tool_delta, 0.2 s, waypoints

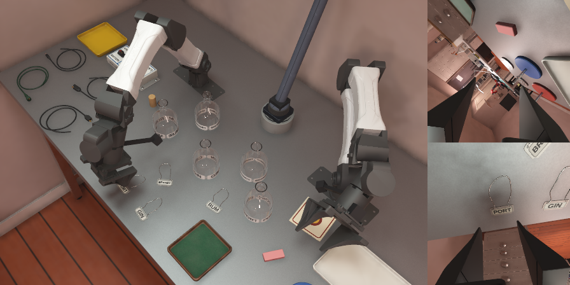R -258 971 645, -28 94 -21, 66 2 -75, 60. L 220 912 437, -64 44 -63, 75 54 -38, 75. Camera 1819, 0 79 62, 100 0 0

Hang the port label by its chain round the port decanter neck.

R499500500500500500501 L500500500
